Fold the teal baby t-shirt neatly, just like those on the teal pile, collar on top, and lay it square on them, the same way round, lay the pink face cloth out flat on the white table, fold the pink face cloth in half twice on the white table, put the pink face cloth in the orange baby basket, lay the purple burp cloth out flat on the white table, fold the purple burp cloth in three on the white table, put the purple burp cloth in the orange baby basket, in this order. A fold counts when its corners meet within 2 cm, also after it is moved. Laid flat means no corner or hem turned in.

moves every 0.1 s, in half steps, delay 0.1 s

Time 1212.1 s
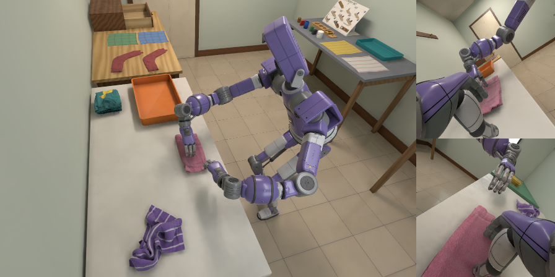C546 R495751471500600500528500404061t515509624i521585625m504585625r487586622e538710542 L525740425481590539540543419059t515490625i521416626m504417626r487415622e613708390

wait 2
R500500500
R500502500 L500500500
R500504500
R500504500
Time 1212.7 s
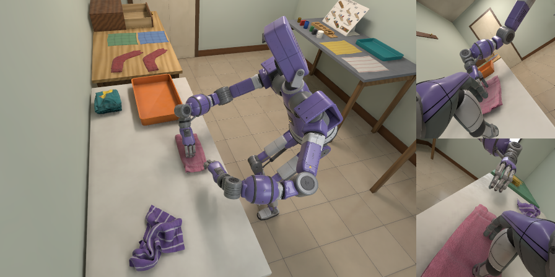C546 R494752472500600500528500404061t515509624i521585625m504585625r487586622e539711542 L525740425481590539540543419059t515490625i521416626m504417626r487415622e613708390

R500504500
hold
R500504500
hold
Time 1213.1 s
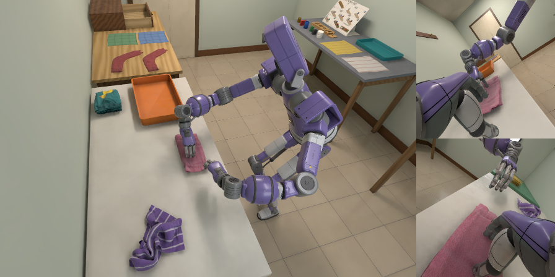C546 R495752472500600500528500404061t515509624i521585625m504585625r487586622e539711542 L525740425481590539540543419059t515490625i521416626m504417626r487415622e613708390

R500504500
hold
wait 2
Rt500505500i500495500m500495500r500495500
R500504500
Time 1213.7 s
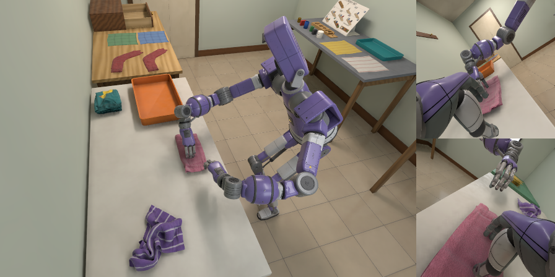C546 R495753472500600500528500404061t515509624i521585625m504585625r487586622e539711542 L525740425481590539540543419059t515490625i521416626m504417626r487415622e613708390

Rt500505500i500495500
R500504500t500505500i500495500m500495500r500495500
R500504500i500495500r500495500
R500506500t500504500i500495500m500495500r500495500
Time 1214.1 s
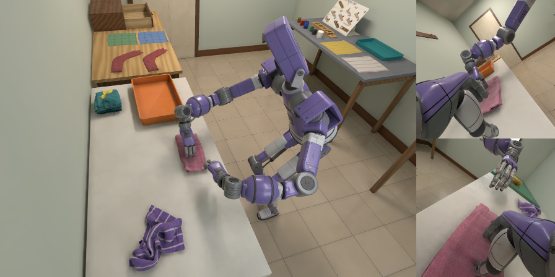C546 R495753472500600500528500404051t515513624i521579625m504580625r488580622e539711542 L525740425481590539540543419059t515490625i521416626m504417626r487415622e613708390

Rt500504500i500495500m500495500r500494500
Rt500505500i500495500r500494500
Ri500495500m500496500r500494500
Rt500505500i500495500m500496500r500494500
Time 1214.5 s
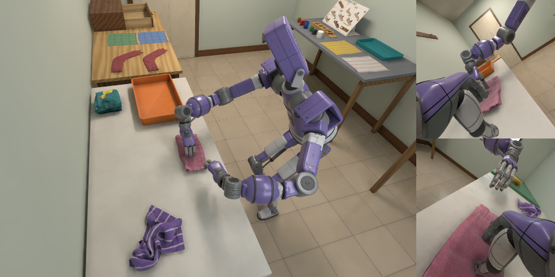C546 R495753471500600499528500404045t515515624i521574625m504575625r488573622e539711542 L525740425481590539540543419059t515490625i521416626m504417626r487415622e613708390

Rt500505500i500495500m500496500r500494499
Rt500506500i500495500m500496501r500494499
Rt500506500i500495500m500496501r500494500
Rt500506500i500494500m500495500
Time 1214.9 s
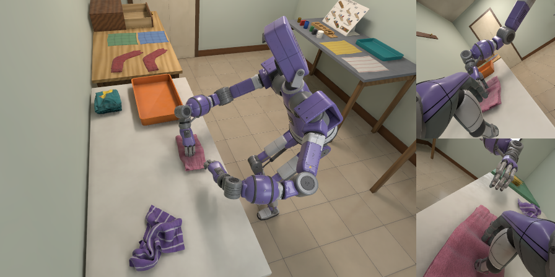C546 R495753471500600499528500404037t515518625i521570626m504570625r488565621e539711542 L525740425481590539540543419059t515490625i521416626m504417626r487415622e613708390

Rt500507500i500494500m500494500r500495500
Rt500507500i500494500m500494500r500494500
Rt500507500i500493500m500495500
Rt500508500i500493500m500494500r500495500
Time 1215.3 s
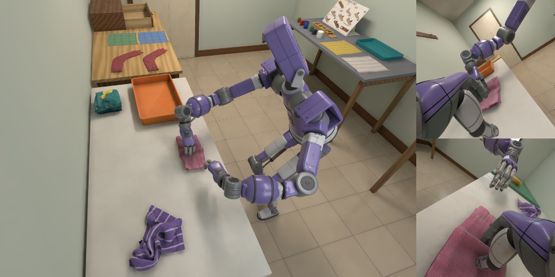C546 R495753471500600499528499404026t515523625i521564626m504564626r487559622e539711542 L525740425481590539540543419059t515490625i521416626m504417626r487415622e613708390

Rt500508499i500493499m500494499r500494500
Rt501509499i500492499m500494500r500494500
Rt501509499i500492499m500494500r500494500
Rm500495500r500494500
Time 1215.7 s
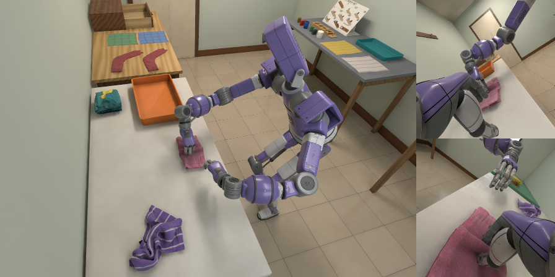C546 R495753471500600499528500404014t515528625i521557626m504558626r487552622e539711542 L525740425481590539540543419059t515490625i521416626m504417626r487415622e613708390

Rt500502499i500493499m500494499
Ri499492498m500494499
Rm500494499
Ri499498499m501494499
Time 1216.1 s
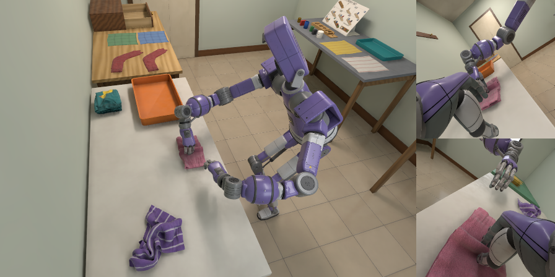C546 R495753471500600499528499404010t514527625i521553626m503553626r487548622e539711542 L525740425481590539540543419059t515490625i521416626m504417626r487415622e613708390

Rm501494500
Rt502517496i499492497m501496498
Rt503529491i499484494m501493496
Rt505539484i498478490m501490493
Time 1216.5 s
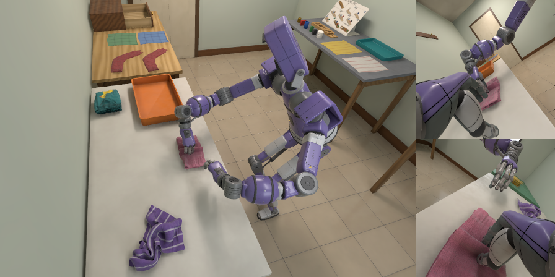C546 R495753471500600499528499404008t514528625i521552626m504551626r487547622e539711542 L525740425481590539540543419059t515490625i521416626m504417626r487415622e613708390

hold
Ri496479490m500489494
Rt504536484
Rt504537484i497478490m500488494
R499506502m500487494
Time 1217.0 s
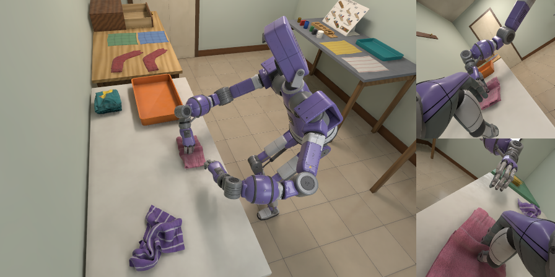C546 R495753471500600499528500404005t515531625i522551626m505551626r487548622e539711542 L525740425481590539540543419059t515490625i521416626m504417626r487415622e613708390

Ri497478489
hold
Rt504538483
hold
R500498500
R501492503
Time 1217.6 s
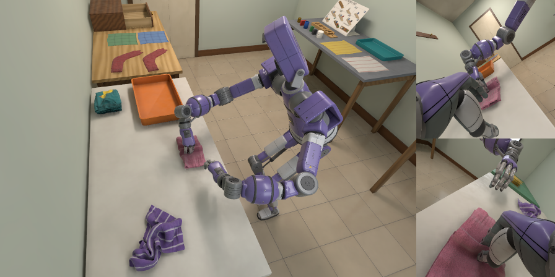C546 R495753471500600499528500404004t515530625i521550625m508550626r487548622e539711542 L525740425481590539540543419059t515490625i521416626m504417626r487415622e613708390

R501484503
R501478503
R500472500
R500468500
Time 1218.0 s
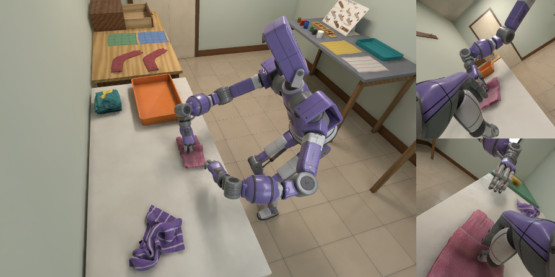C546 R495750472500600500528500404004t515530625i521550625m508550626r487548622e539710542 L525740425481590539540543419059t515490625i521416626m504417626r487415622e613708390

R500464500
R500466500
R500464500
R502466501501498498500
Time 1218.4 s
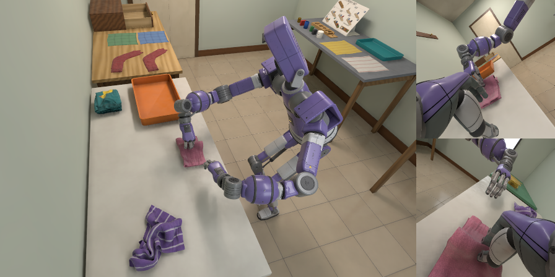C546 R495743472500600500528500404004t515530625i521550625m508550626r487548622e537708543 L525740425481590539540543419059t515490625i521416626m504417626r487415622e613708390

R502464501
R503466499
R504466501
R503466502
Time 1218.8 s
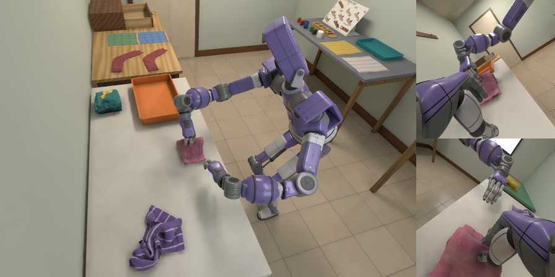C546 R495736472501600500529500404004t515530625i521550625m508550626r487548622e536705542 L525740425481590539540543419059t515490625i521416626m504417626r487415622e613708390

R503464502
R506466502
R506466502
R506466502
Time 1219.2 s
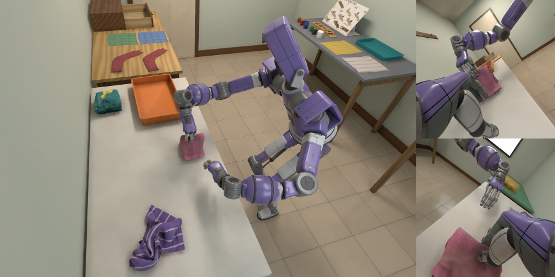C546 R496729472500600500529500404004t515530625i521550625m508550626r487548622e535702543 L525740425481590539540543419059t515490625i521416626m504417626r487415622e613708390

R508466503
R509466501
R508468503
R508472503
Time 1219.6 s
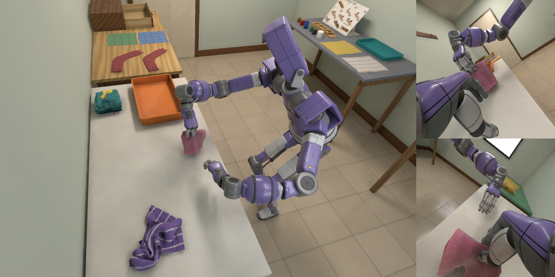C546 R498721473500600500529500404004t515530625i521550625m508550626r487548622e534700543 L525740425481590539540543419059t515490625i521416626m504417626r487415622e613708390

R506476502
R504482501
R503490499
hold
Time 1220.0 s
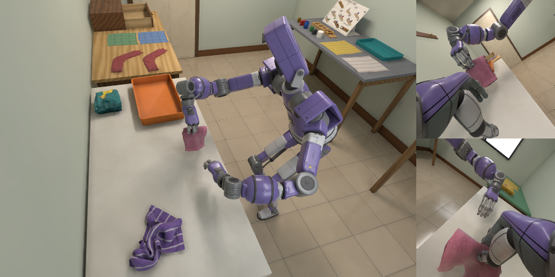C546 R499716473500600500529500404004t515530625i521550625m508550626r487548622e534698544 L525740425481590539540543419059t515490625i521416626m504417626r487415622e613708390

hold
hold
hold
hold
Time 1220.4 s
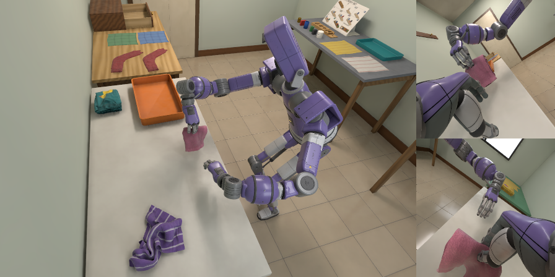C546 R499716473501600500529500404004t515530625i521550625m508550626r487548622e534698544 L525740425481590539540543419059t515490625i521416626m504417626r487415622e613708390

hold
hold
hold
hold
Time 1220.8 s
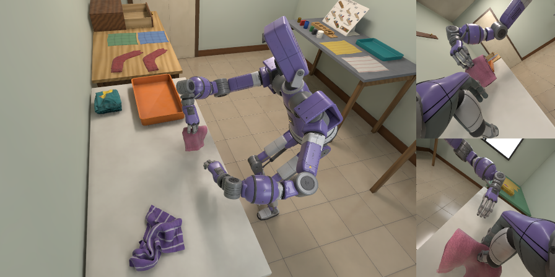C546 R499716473501600500529500404004t515530625i521550625m508550626r487548622e534698544 L525740425481590539540543419059t515490625i521416626m504417626r487415622e613708390

hold
hold
hold
hold
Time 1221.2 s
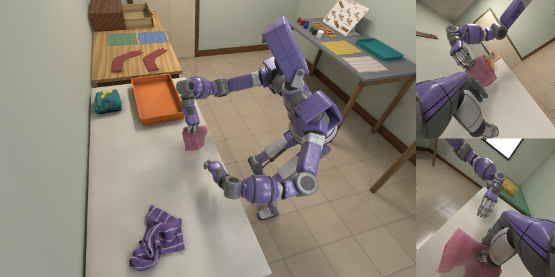C546 R499716473501600500529500404004t515530625i521550625m508550626r487548622e534698544 L525740425481590539540543419059t515490625i521416626m504417626r487415622e613708390

hold
hold
hold
hold
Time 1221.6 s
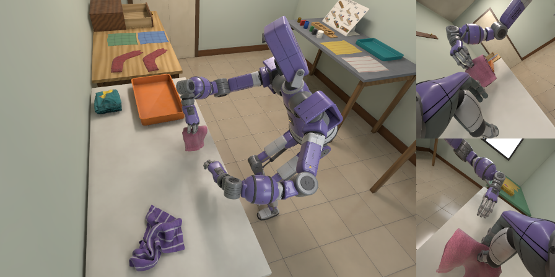C546 R499716473501600500529500404004t515530625i521550625m508550626r487548622e534698544 L525740425481590539540543419059t515490625i521416626m504417626r487415622e613708390

hold
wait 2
R502500501500502500500
R502500501500504500500 L500498500498496499500
R501498503500510500500 L497496501497492498500
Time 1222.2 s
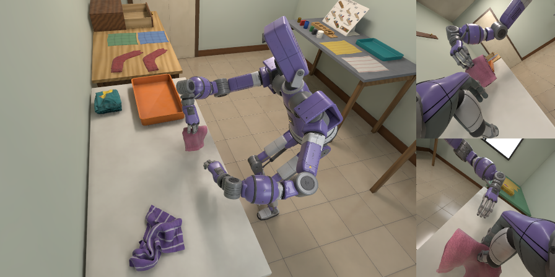C546 R499716473501600500528500404004t515530625i521550625m508550626r487548622e534698544 L525740425481590539540543419059t515490625i521416626m504417626r487415622e613708390

R502498504500516500500 L497494501492488495500
R504498505500520500500 L496492499488484492500
R504498505499526502500 L496488499487480491500
R504498505499530502500t505538483e502510530 L496488499485478490500
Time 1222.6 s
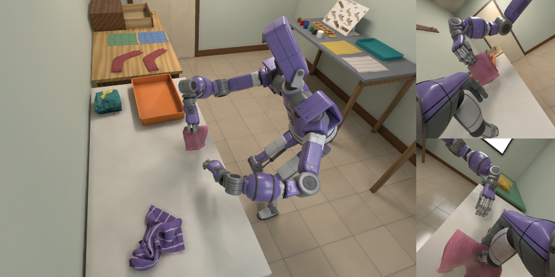C546 R500716474501600500519500402004t514530625i521550625m508550626r487548622e534700546 L524739425481593532548537420059t515490625i521416626m504417626r487415622e615706389

R506498506500530500500 L494488498485478490500
R503498507500530500500 L493490500487478491500
R503498507500530500500 L491490499488478490500
R505498508500530500500 L492492497489476491500
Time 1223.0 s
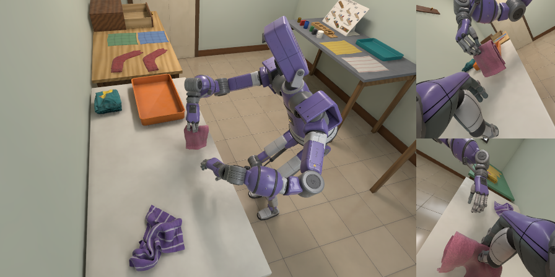C546 R500715475500600500497500400004t513531625i521549625m508550626r487548622e535702552 L523737424484597520562526426059t515490625i521416626m504417626r487415622e616701387

R505498508500532500500 L492492497491476492500
R503498507500530500500 L492494497493478493500
R503500507500530500500 L492496497496478495500
R502500508500532500500 L492498497498476496500
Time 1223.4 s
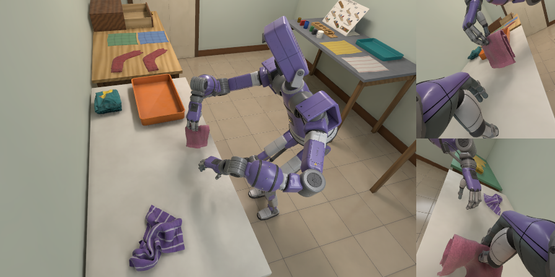C546 R501715476500600500475500403004t512531625i521549625m508550626r487548622e536704555 L521735424488599511575516436059t515490625i521416626m504417626r487415622e616698386

R503500509500530500500 L493498496499476497500
R503500509500530500500 L493498496498476499500
R503502509500530500500 L493500496500478500500
R502500511499532502500 L491500496500478500500
